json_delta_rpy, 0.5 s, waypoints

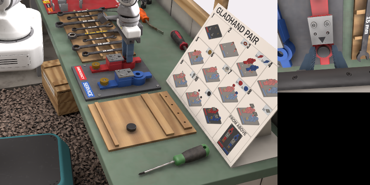R 450 -216 53, 1 0 -100, -14 99 0, 34. Base. Camera 193 -1447 775, 20 80 -57, 98 -20 5

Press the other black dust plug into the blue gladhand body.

{"arm": {"position": {"x": -0.7, "y": -8.3, "z": 15.9}, "rotation": {"roll": -0.1, "pitch": 0.0, "yaw": 0.0}}, "base": {"forward": 0.2, "left": 0.0, "turn_left": 0.0}}
